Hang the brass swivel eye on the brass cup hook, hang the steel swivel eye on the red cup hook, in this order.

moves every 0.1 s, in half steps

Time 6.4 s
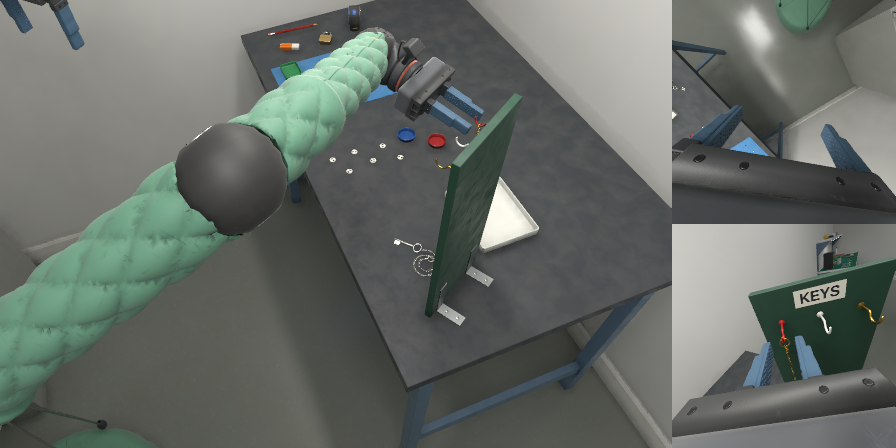C553 R553659425576522439437500422032e465602347 L374629455500600500411500546110e249592473

R515504483
R507498490
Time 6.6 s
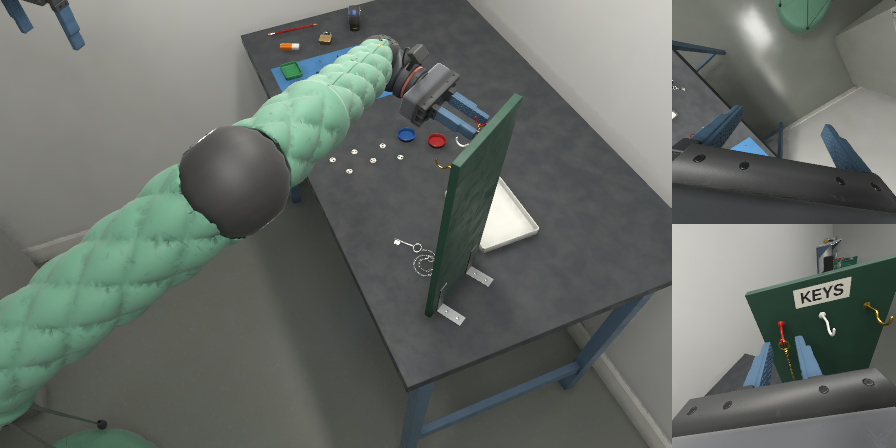C553 R555660423576521438437500422032e465603346 L374629455500600500411500546110e249592473

R502496492
R499496496
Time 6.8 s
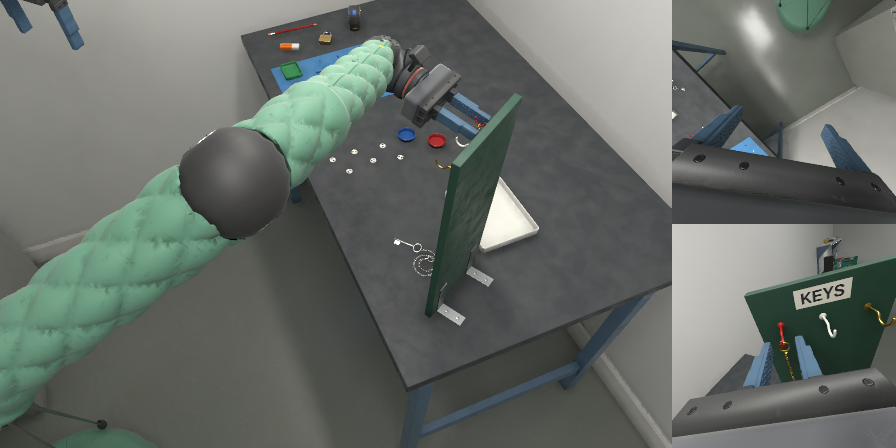C553 R555660423576521438437500422032e465603346 L373629455500600500411500546110e249592473

hold
hold
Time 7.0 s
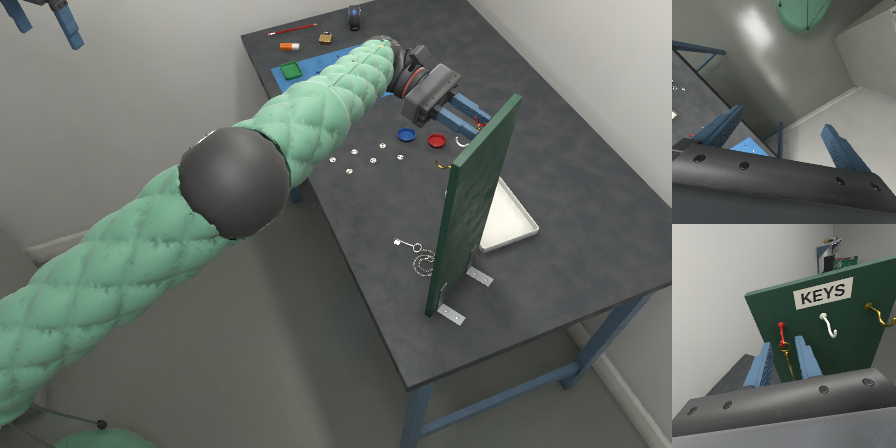C553 R555660423576521439437500422032e465603346 L373629455500600500411500546110e249592473

hold
hold
R495494496
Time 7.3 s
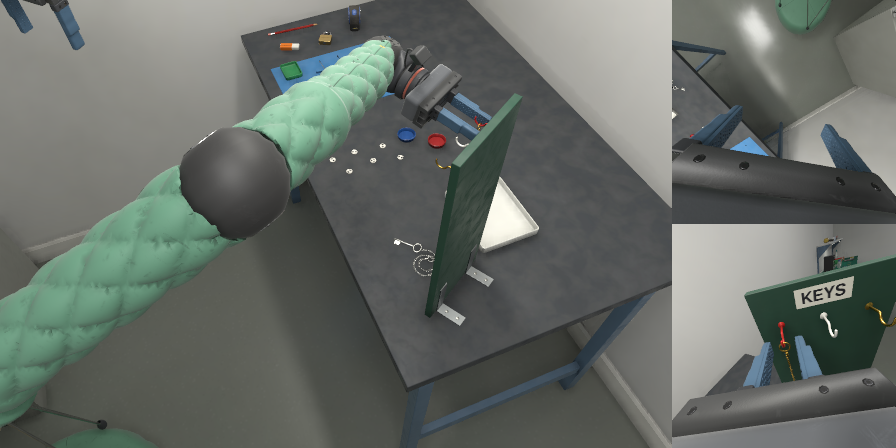C553 R555660423576521438437500422032e465603346 L374629455500600500411500546110e249592473

R493490496
hold
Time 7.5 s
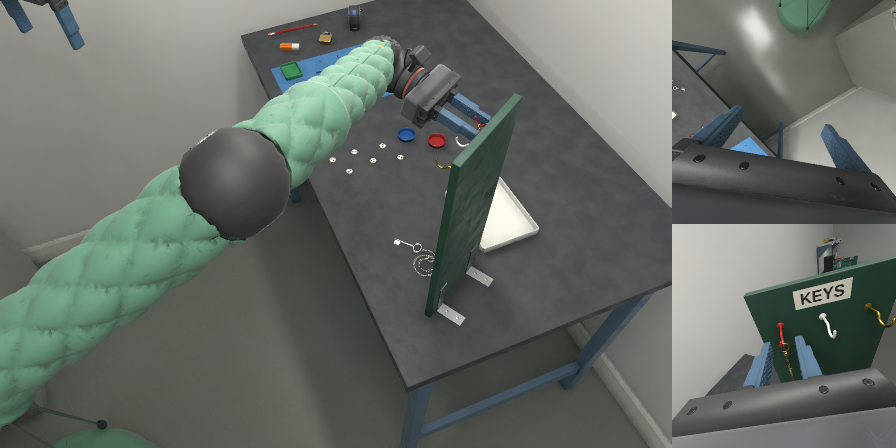C553 R555660423576521438437500422032e465603346 L374629455500600500411500546110e249592473

hold
hold
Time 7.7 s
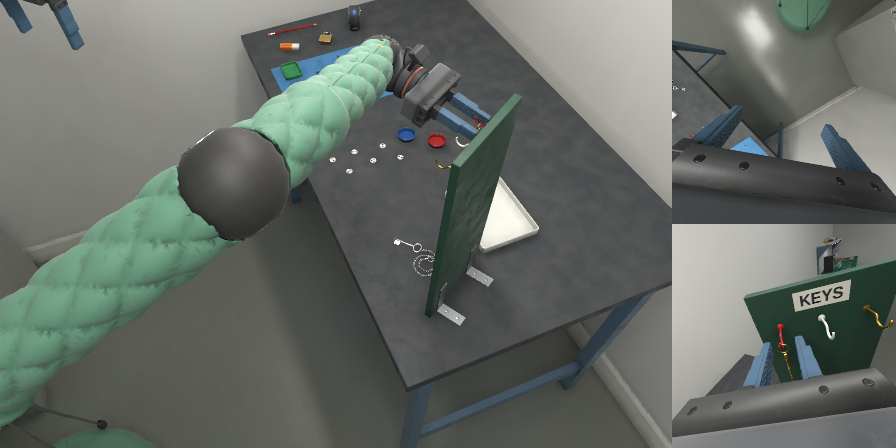C553 R555660423576521438437500422032e465602346 L373629455500600500411500546110e249592473

R496496499500500500476
hold
hold
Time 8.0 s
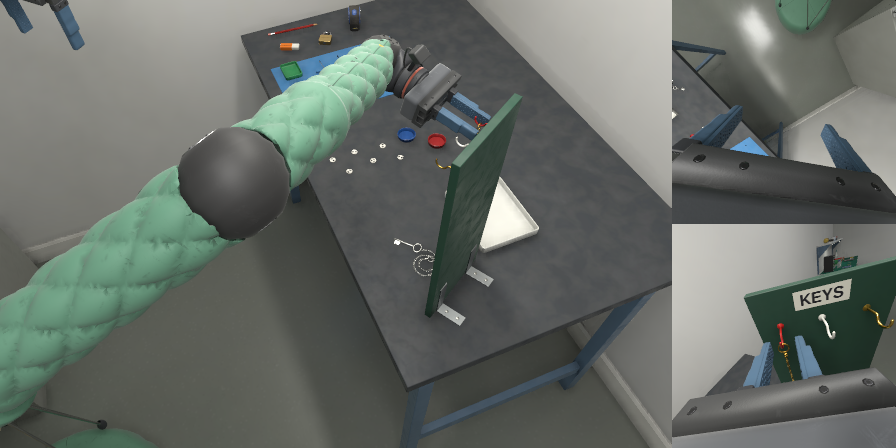C553 R555660423576521439437500422025e465602346 L374629455500600500411500546110e249592473

R497494497
hold
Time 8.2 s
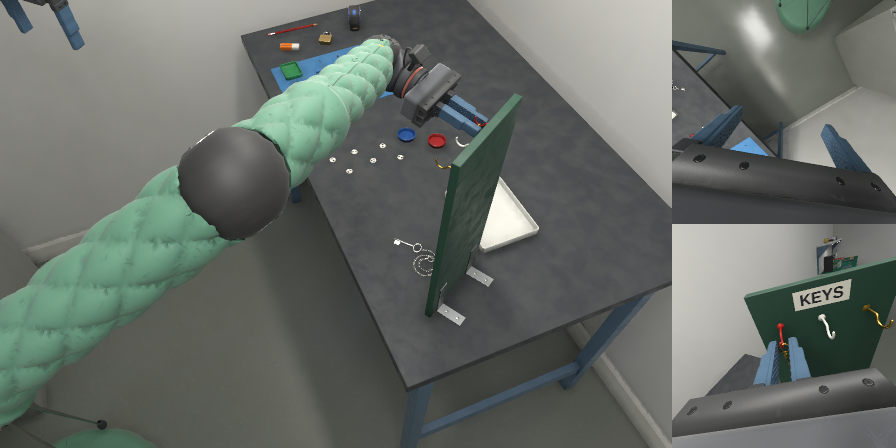C553 R555660423576521439437500422015e465602346 L374629455500600500411500546110e249592473

hold
hold
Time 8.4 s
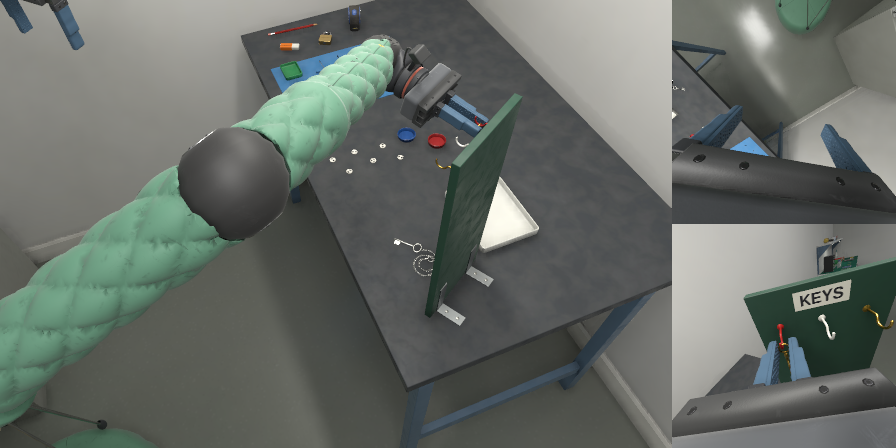C553 R555660423576521439437500422015e465602345 L374629455500600500411500546110e249592473

hold
R496494499503500503500
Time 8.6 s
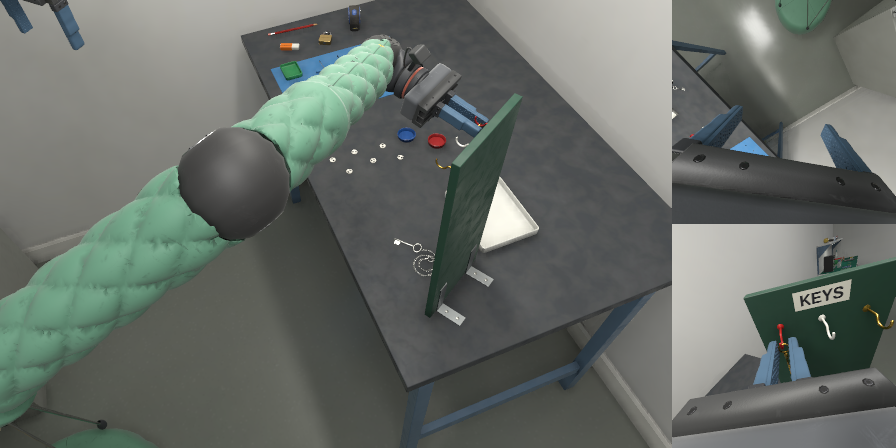C553 R555660423576521439437500422015e465602345 L374629455500600500411500546110e249592473

R496492499507500510500
R494492498515500519500
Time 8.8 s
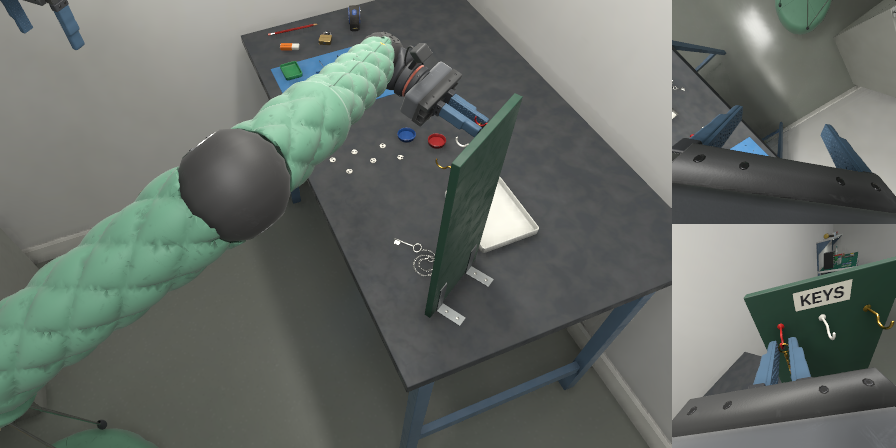C553 R555660423575525439437500422015e466602344 L374629455500600500411500546110e249592473

R494492500520500524500
R493492502523500527500
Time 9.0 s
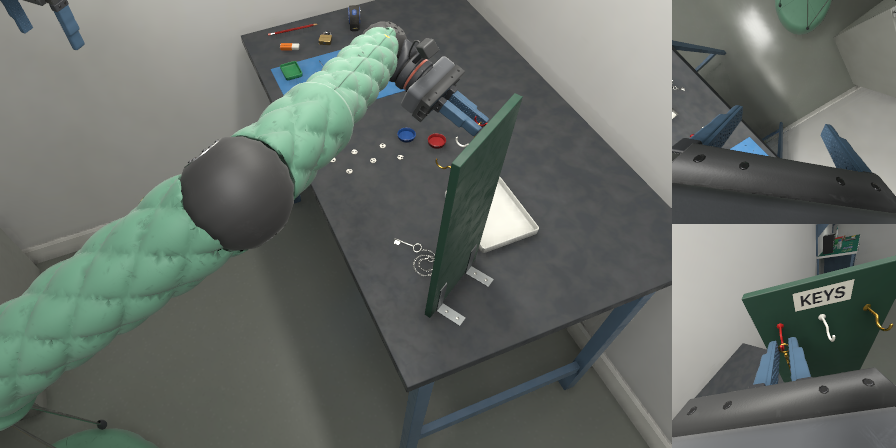C553 R554659423573536441437500422015e467602341 L374629455500600500411500546110e249592473

R493492502523500529500
R491492502523500529500
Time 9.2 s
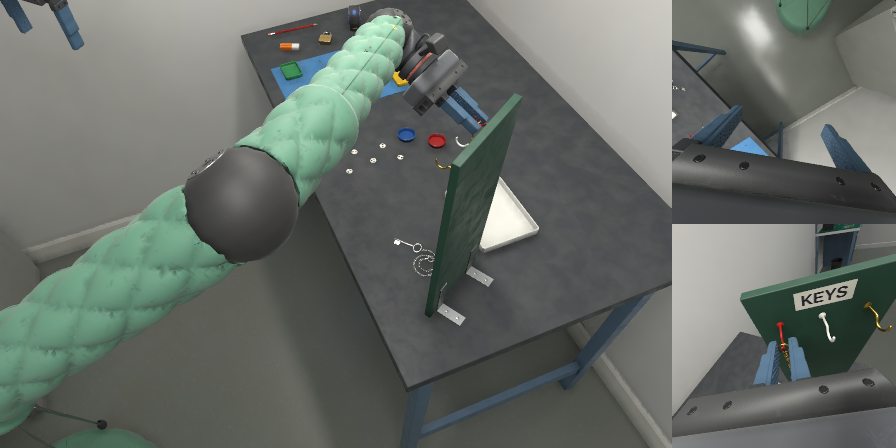C553 R554659423568549445437500422015e468603338 L374628455500600500411500546110e249592473

R491492504523500529500
R491492504525500530500
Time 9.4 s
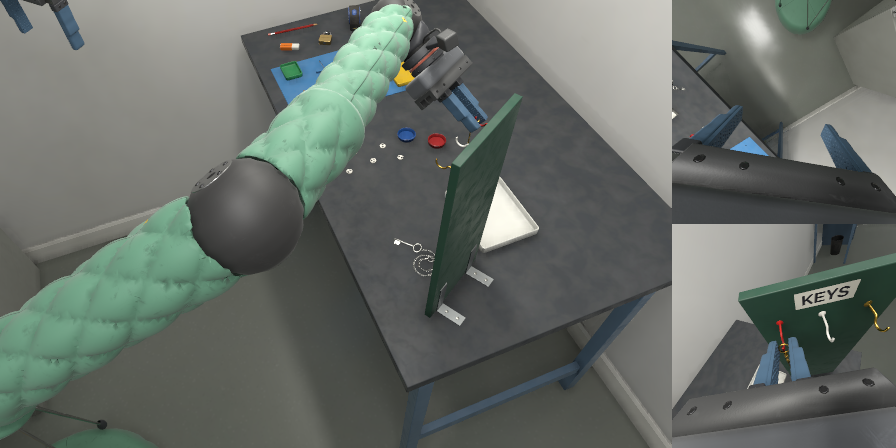C553 R553659424562560450437500422015e470604335 L374629455500600500411500546110e249592473

R491492502525500530500
R492492500523500529500
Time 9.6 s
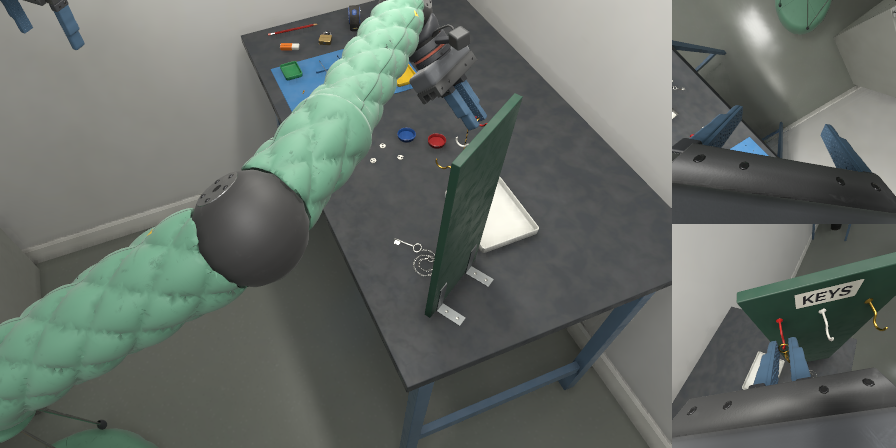C553 R553658424555571456437500422015e471605332 L374629455500600500411500546110e249592473

R494490500523500529500
R494490500523500529500
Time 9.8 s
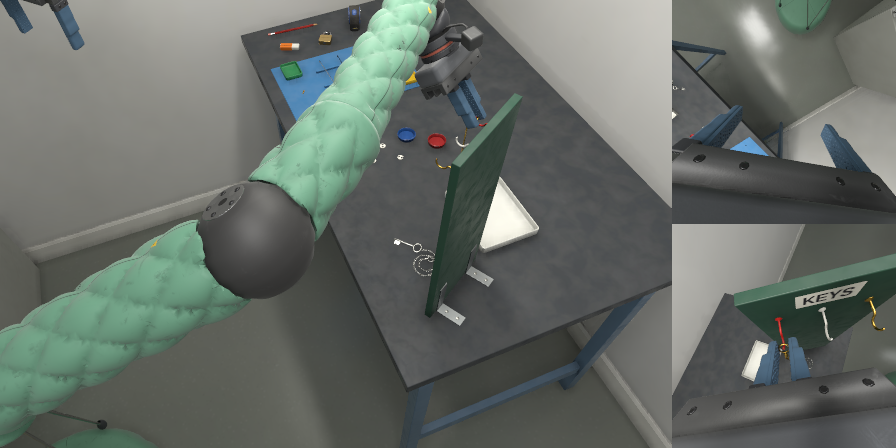C553 R553658425547580462437499422015e472607329 L374629455500600500411500546110e249592473

R491488502523500527500
R491484502521500522500
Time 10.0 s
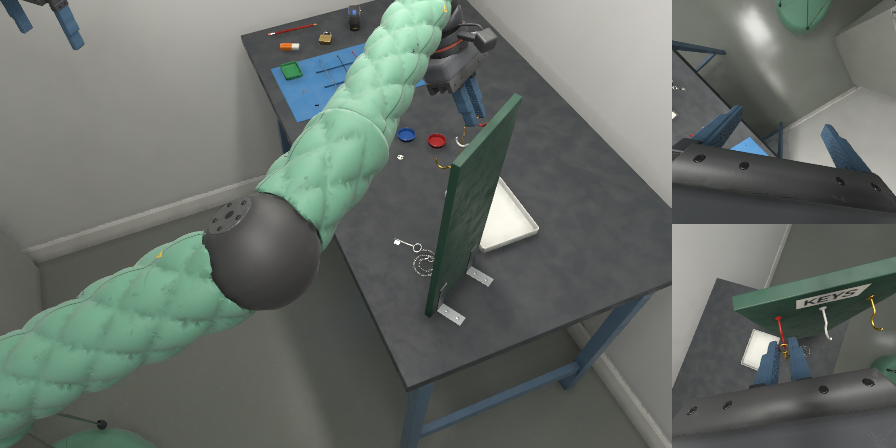C553 R552657425538587469437500422015e474608327 L374629455500600500411500546110e249592473

R491478502514500516500
R486476498507500510500
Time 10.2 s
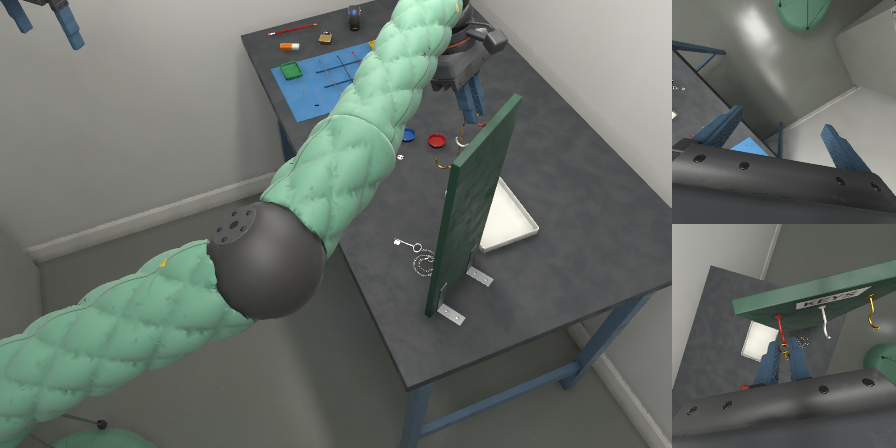C553 R552655425532591474437500422015e474609326 L374629455500600500411500546110e249592473

R482478491
R477482479
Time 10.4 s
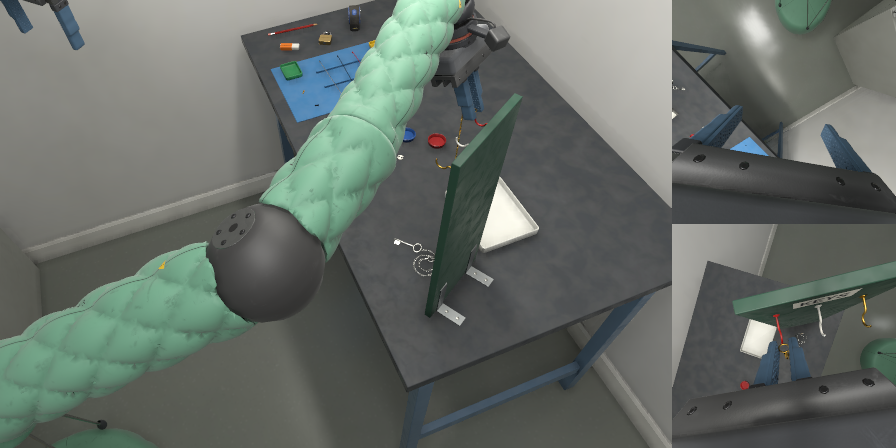C553 R550653425530592476437500422015e474609324 L374629455500600500411500546110e249592473

R473488470
R469492464
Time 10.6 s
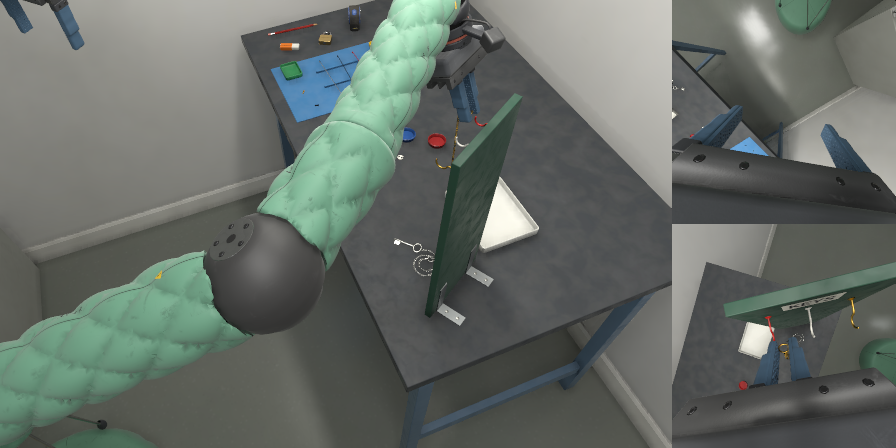C553 R548653423530592476437500422015e475608320 L373629455500600500411500546110e249592473

R467492464
R465492463e507512477
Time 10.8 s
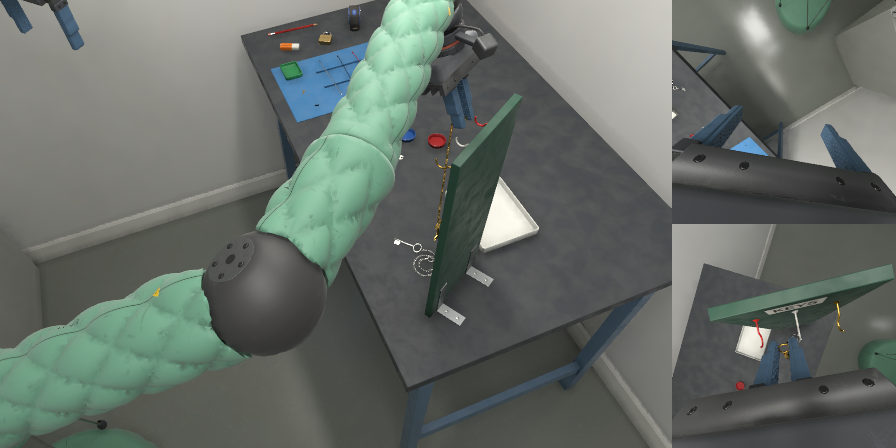C553 R545652418531592476437500422015e475608315 L374628455500600500411500546110e249592473

R465494463
R467496462
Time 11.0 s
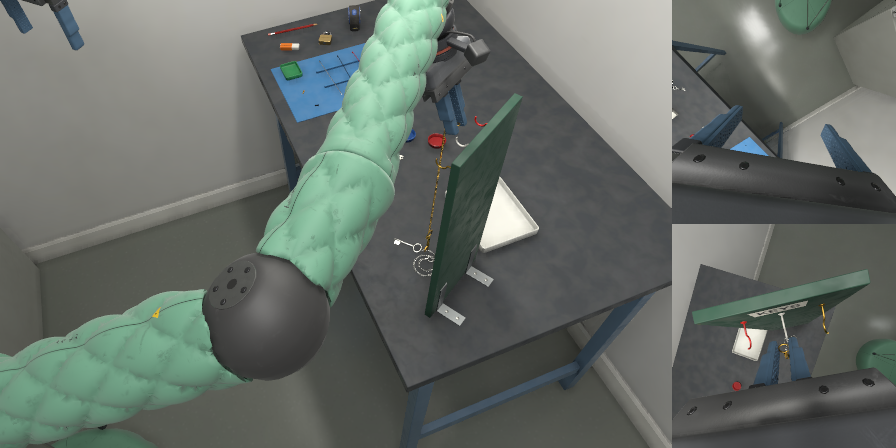C553 R541652414531592476437500422015e476609309 L374629455500600500411500546110e249593473

R469498462
R467498462
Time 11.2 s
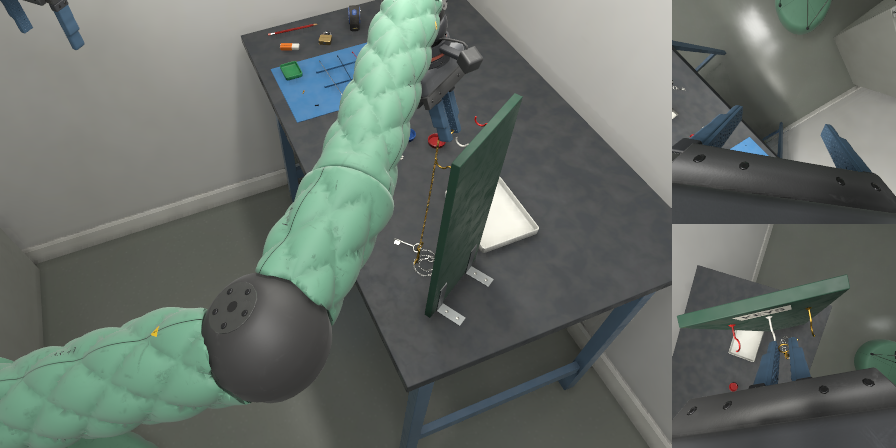C553 R538652410531592476437500422015e476610304 L374629455500600500411500546110e249593473

R469500462
R472500465
